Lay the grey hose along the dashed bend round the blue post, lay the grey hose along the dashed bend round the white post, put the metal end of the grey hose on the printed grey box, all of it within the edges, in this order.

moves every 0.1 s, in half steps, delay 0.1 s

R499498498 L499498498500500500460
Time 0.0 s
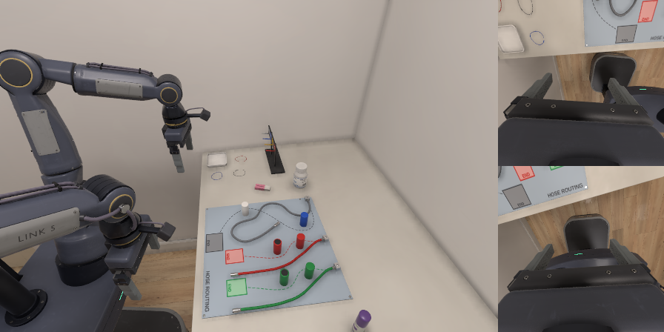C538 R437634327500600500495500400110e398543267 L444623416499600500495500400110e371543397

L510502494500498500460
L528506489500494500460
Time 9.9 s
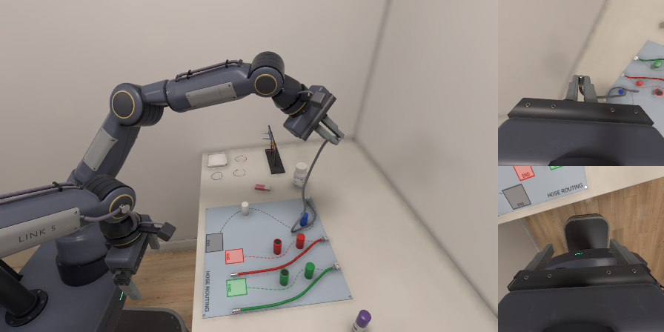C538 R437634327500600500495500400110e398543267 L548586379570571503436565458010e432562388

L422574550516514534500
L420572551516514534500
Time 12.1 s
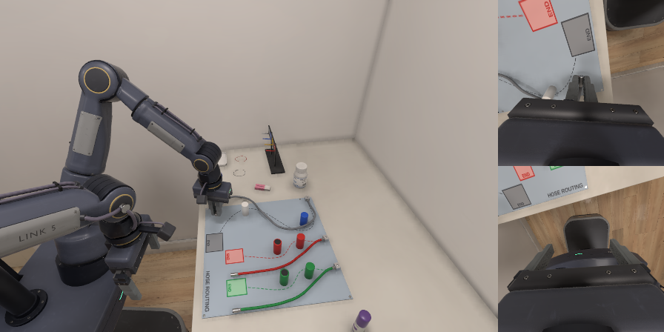C538 R437634327500600500495500400110e398543267 L466664390500600500403500526010e408554408

L489548424499504498500
L492538443
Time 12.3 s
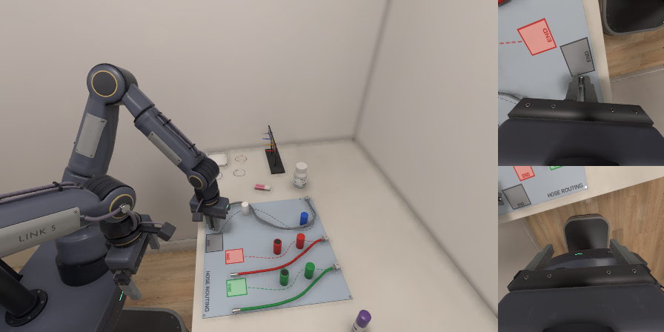C538 R437634327500600500495500400110e398543267 L465670380500600500404500528010e413556406

L494528460500502500500
L495522473
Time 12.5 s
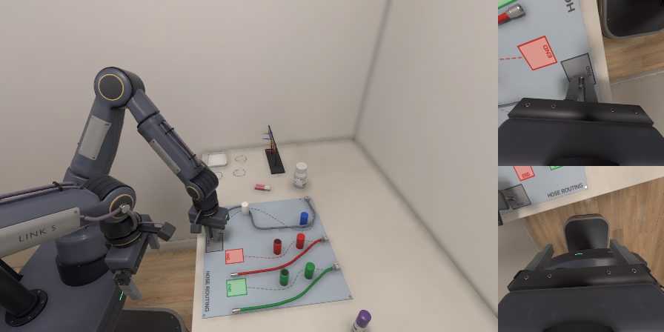C538 R437634327500600500495500400110e398543267 L464674375500600500404500528010e418557404

L498512486
hold
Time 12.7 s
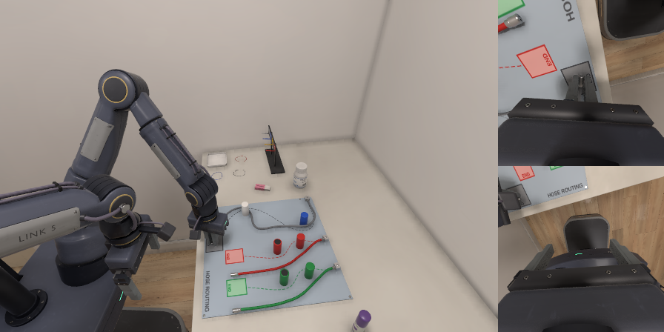C538 R437634327500600500495500400110e398543267 L464676373500600500404500529010e421559403

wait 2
L499498498500500500530
hold
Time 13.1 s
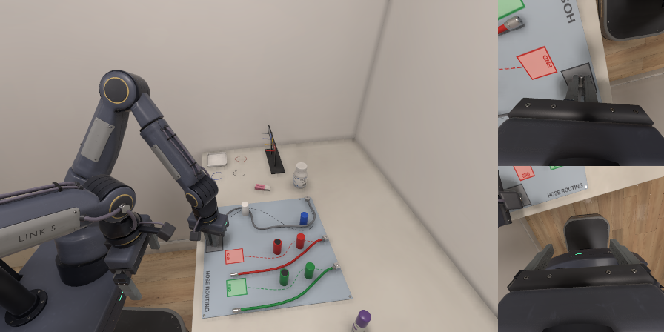C538 R437634327500600500495500400110e398543267 L464676373500600500404500529010e421559403

hold
hold
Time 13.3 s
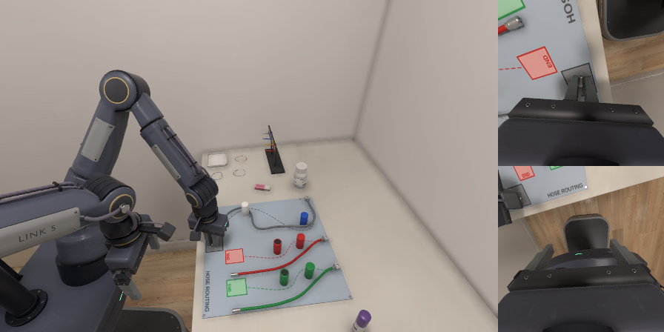C538 R437634327500600500495500400110e398543267 L464676373500600500404500529019e421559403

hold
hold
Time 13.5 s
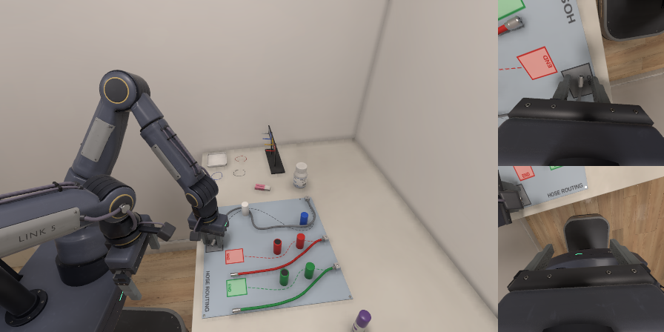C538 R437634327500600500495500400110e398543267 L464676373500600500404500529040e421559403

L497488500
L497472500
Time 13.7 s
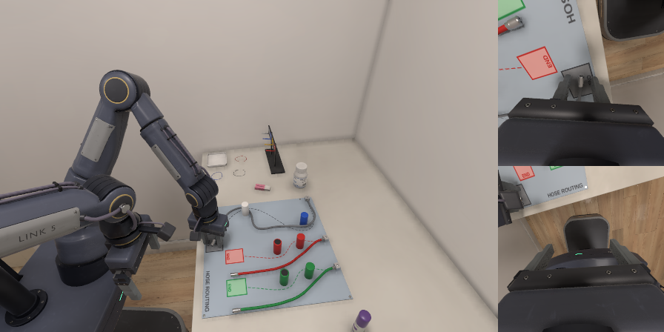C538 R437634327500600500495500400110e398543267 L464676373500600500404500529040e421559403

L499446498
L499422498
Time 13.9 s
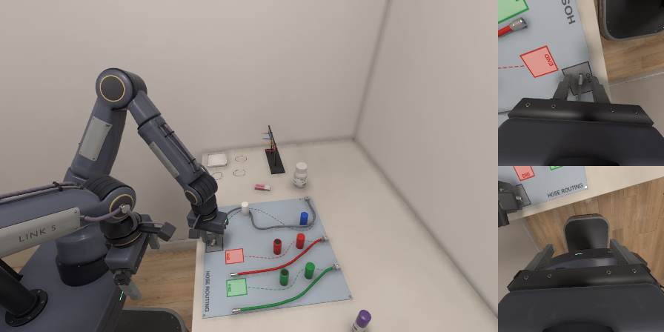C538 R437634327500600500495500400110e398543267 L464673373500600500404500529040e419558403

L499404498
L498402501
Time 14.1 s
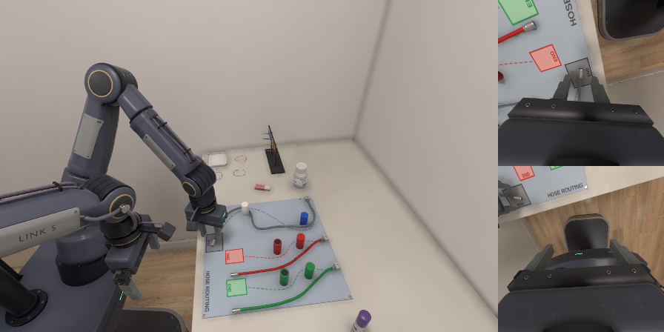C538 R437634327500600500495500400110e398543267 L464664373500600500404500529040e414555403

L499414498
L499438498
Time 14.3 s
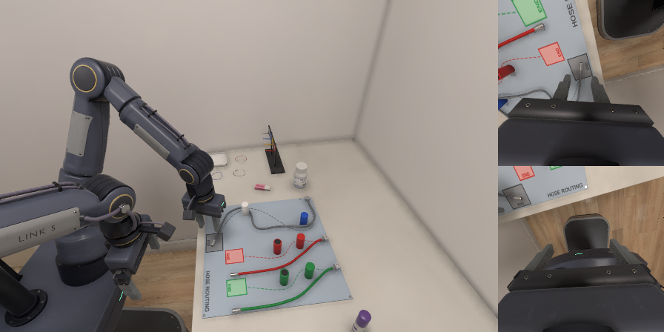C538 R436634327500600500495500400110e398543267 L464652373500600500404500529040e405550402

L499460498
hold
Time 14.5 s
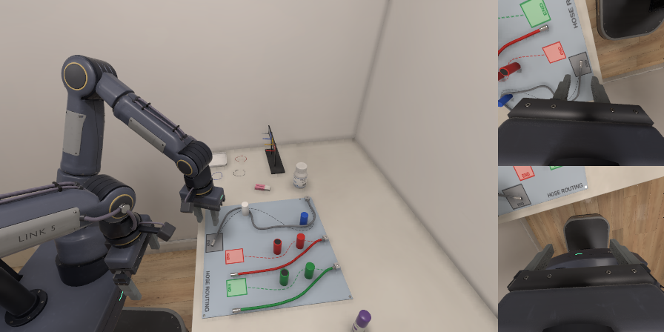C538 R437634327500600500495500400110e398543267 L464648373500600500404500529040e403550402

hold
hold
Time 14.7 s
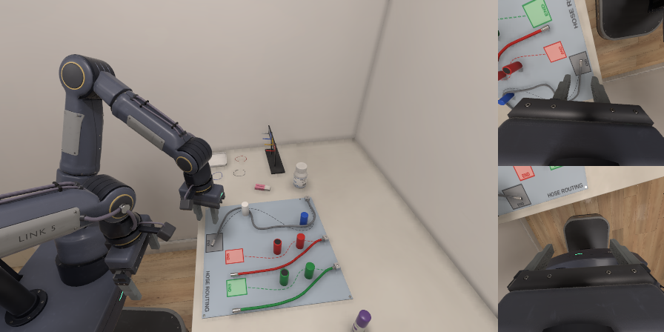C538 R437634327500600500495500400110e398543267 L464647373500600500404500529040e402549402

hold
hold
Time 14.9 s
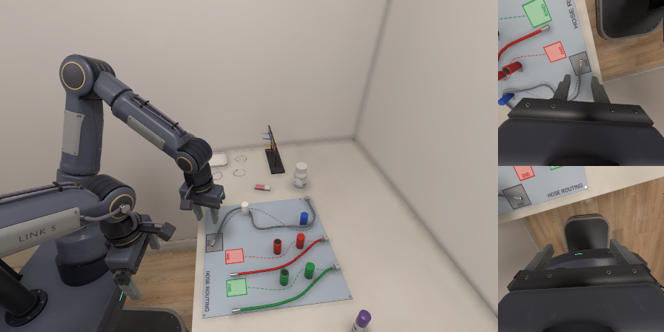C538 R437634327500600500495500400110e398543267 L464647373500600500404500529040e402549402

hold
hold
